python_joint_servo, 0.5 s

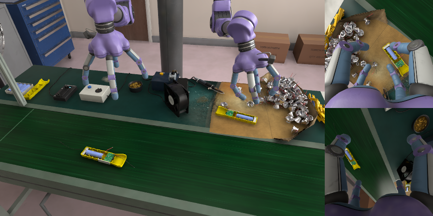R joints 46 -6 71 106 159 13, 699 -201 212, 0 0 -100, -16 99 0, 195, tips 0 -110 179, 109 0 179, 0 109 179, -109 0 179. L joints 23 0 89 126 114 -60, 678 340 110, 30 29 -91, 92 -35 19, 87, tips 0 56 179, 51 0 179, 0 -51 179, -51 0 179. Camera 1428 19 661, -77 -6 -63, -3 100 -5
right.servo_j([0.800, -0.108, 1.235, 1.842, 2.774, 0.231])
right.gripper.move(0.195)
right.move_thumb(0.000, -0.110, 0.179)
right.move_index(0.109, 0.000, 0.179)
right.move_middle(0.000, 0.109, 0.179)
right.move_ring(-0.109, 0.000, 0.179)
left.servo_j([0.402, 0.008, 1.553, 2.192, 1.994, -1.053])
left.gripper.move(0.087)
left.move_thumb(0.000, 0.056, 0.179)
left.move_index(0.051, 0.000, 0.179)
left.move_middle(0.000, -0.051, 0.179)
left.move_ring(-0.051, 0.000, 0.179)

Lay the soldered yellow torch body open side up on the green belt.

right.servo_j([0.800, -0.108, 1.235, 1.843, 2.774, 0.231])
left.servo_j([0.416, -0.109, 1.438, 2.005, 1.833, -0.572])
left.gripper.move(0.080)
left.move_thumb(0.000, 0.050, 0.179)
left.move_index(0.050, 0.000, 0.179)
left.move_middle(0.000, -0.050, 0.179)
left.move_ring(-0.050, 0.000, 0.179)
